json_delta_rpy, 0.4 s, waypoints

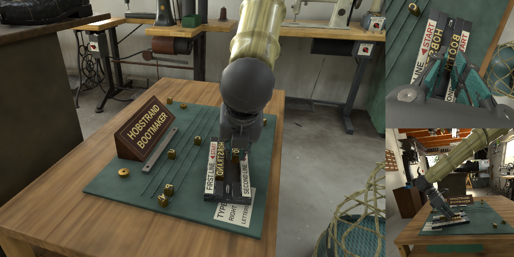R 616 202 79, 6 -50 -86, -99 -13 0, 17. Base. Camera 585 729 432, 22 -84 -50, -97 -25 0

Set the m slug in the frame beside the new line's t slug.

{"arm": {"position": {"x": -3.4, "y": -3.5, "z": -14.0}, "rotation": {"roll": -0.1, "pitch": 0.1, "yaw": 0.0}, "grip": 0.10}, "base": {"forward": 0.2, "left": 0.0, "turn_left": 0.0}}
